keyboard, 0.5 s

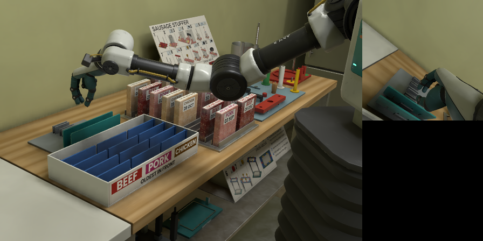R -261 487 1270, -8 100 5, -83 -9 54, 13, tips 15 33 124, 24 61 125, 6 61 125, -10 40 66, -21 39 60. Base. Camera 638, 2 39 92, 100 -6 0

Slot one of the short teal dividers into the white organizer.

> a6 f6 w4 B -5 8 -1.5
